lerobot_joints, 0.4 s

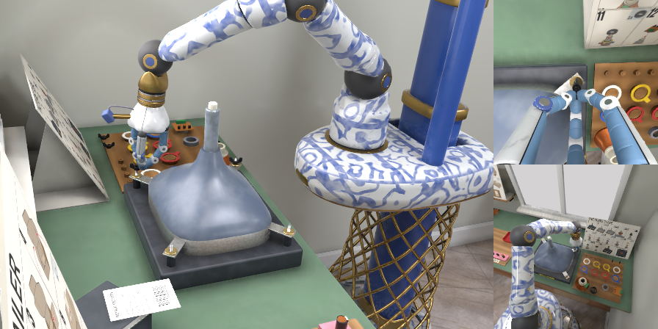R joints -24 48 -45 91 40 51 88, 592 -59 101, 9 -3 -99, -53 -85 -2, 0, tips 0 -7 147, 8 5 147, -5 3 145. Torso joints 495. Base. Camera 868 1086 711, -38 -81 -46, -92 39 8
{"j1.pos": -24.1, "j2.pos": 48.0, "j3.pos": -44.6, "j4.pos": 91.3, "j5.pos": 40.1, "j6.pos": 51.4, "j7.pos": 88.5, "grip.pos": 0, "thumb_x.pos": 0.0, "thumb_y.pos": -6.5, "thumb_z.pos": 146.9, "index_x.pos": 7.8, "index_y.pos": 5.4, "index_z.pos": 147.1, "middle_x.pos": -5.0, "middle_y.pos": 3.1, "middle_z.pos": 145.4, "t1.pos": 494.9, "forward.pos": 0.0, "left.pos": 0.0, "turn_left.pos": 0.0}

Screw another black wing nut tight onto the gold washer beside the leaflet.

{"j1.pos": -23.8, "j2.pos": 48.6, "j3.pos": -44.2, "j4.pos": 91.1, "j5.pos": 40.4, "j6.pos": 51.1, "j7.pos": 88.3, "grip.pos": 0, "thumb_x.pos": 0.0, "thumb_y.pos": 1.9, "thumb_z.pos": 142.7, "index_x.pos": -1.6, "index_y.pos": -3.2, "index_z.pos": 141.0, "middle_x.pos": 2.0, "middle_y.pos": 0.1, "middle_z.pos": 141.4, "t1.pos": 494.9, "forward.pos": 0.0, "left.pos": -0.2, "turn_left.pos": 0.0}
